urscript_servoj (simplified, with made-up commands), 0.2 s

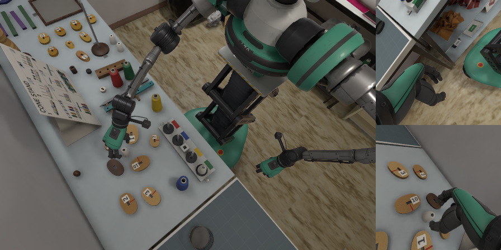R joints 47 17 -47 66 36 -54 9, 615 -73 848, -1 1 -100, 91 41 -1, 51, tips 15 13 124, 24 80 126, 6 80 125, -10 41 66, -21 39 60. L joints -35 93 -41 119 164 23 -87, 118 364 716, -33 8 -94, -91 24 33, 30, tips 15 -24 124, 24 -69 125, 7 -69 126, -10 -40 66, -22 -39 59. Torso joints 330. Base. Camera 617 266 1698, -31 -28 -91, -78 62 7
right: servoj([0.8201, 0.2949, -0.8227, 1.1473, 0.6336, -0.9468, 0.1573])
right: rq_move(118)
right: set_thumb([0.015, 0.013, 0.124])
right: set_index([0.024, 0.080, 0.126])
right: set_middle([0.006, 0.080, 0.125])
right: set_ring([-0.010, 0.041, 0.066])
right: set_little([-0.021, 0.039, 0.060])
left: servoj([-0.6140, 1.6251, -0.7233, 2.0837, 2.8597, 0.4084, -1.5232])
left: rq_move(174)
left: set_thumb([0.015, -0.024, 0.124])
left: set_index([0.024, -0.069, 0.125])
left: set_middle([0.007, -0.069, 0.126])
left: set_ring([-0.010, -0.040, 0.066])
left: set_little([-0.022, -0.039, 0.059])
set_torso([0.330])
set_base([0.000, 0.000, 0.0000])

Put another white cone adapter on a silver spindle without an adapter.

right: servoj([0.8234, 0.2879, -0.8260, 1.1237, 0.6241, -0.9381, 0.1572])
right: set_thumb([0.015, 0.014, 0.124])
right: set_index([0.024, 0.079, 0.126])
right: set_ring([-0.010, 0.041, 0.065])
left: rq_move(173)
left: set_middle([0.007, -0.069, 0.125])
set_base([0.000, 0.000, 0.0001])
